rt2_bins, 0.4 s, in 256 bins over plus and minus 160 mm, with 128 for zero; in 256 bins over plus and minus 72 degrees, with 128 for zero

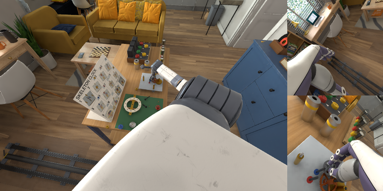R 460 -654 78, 1 -2 -100, 56 -82 3, 4, tips 15 35 125, 24 53 125, 6 55 125, -10 42 57, -22 41 52. L 540 151 523, 0 0 -100, -100 0 0, 96, tips 15 12 123, 21 -106 124, 4 -106 125, -13 -107 122, -28 -104 102. Base. Head -52 55. Camera 95 -57 767, 36 -45 -82, -78 -62 0

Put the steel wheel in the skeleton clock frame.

0 128 128 128 128 128 128 205 127 117 128 129 139 129 128 137 128 128 128 129 128 128 129 128 128 128 128 128 128 0 128 128 128 128 128 128 128 128 128 128 128 128 128 128 128 128 128 128 128 128
